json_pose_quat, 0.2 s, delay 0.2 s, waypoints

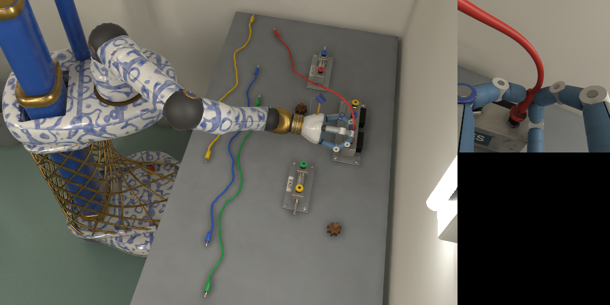R 713 -269 85, 93 -36 -2, -36 -93 -6, 6, tips 0 -18 133, 7 4 132, -4 5 132. Base. Camera 249 -1044 1174, 8 57 -82, 99 -13 0
{"arm": {"position": [0.713, -0.269, 0.085], "rotation": [0.109, 0.696, -0.150, 0.693], "gripper": 0.006, "thumb": [0.000, -0.018, 0.133], "index": [0.007, 0.004, 0.132], "middle": [-0.004, 0.005, 0.132]}, "base": [0.000, 0.000, 0.000]}

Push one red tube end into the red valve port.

{"arm": {"position": [0.713, -0.269, 0.086], "rotation": [0.111, 0.697, -0.149, 0.692], "gripper": 0.023, "thumb": [0.000, -0.017, 0.133], "index": [0.017, 0.009, 0.133], "middle": [-0.019, 0.010, 0.133]}}
